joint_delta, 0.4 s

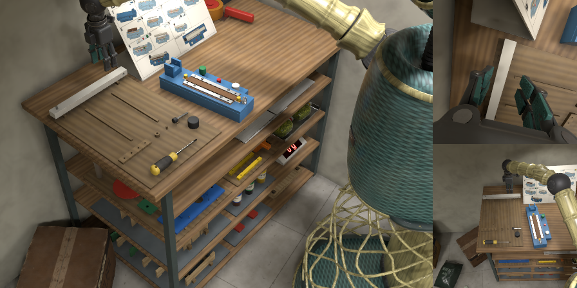R joints 119 22 13 54 -25 -68 -50, 963 -455 125, -1 -1 -100, -73 68 0, 55. Torso joints 581. Base. Camera 601 1131 1276, -1 -71 -70, -100 1 0

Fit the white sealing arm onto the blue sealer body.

R465502505486498527474501 B500500500
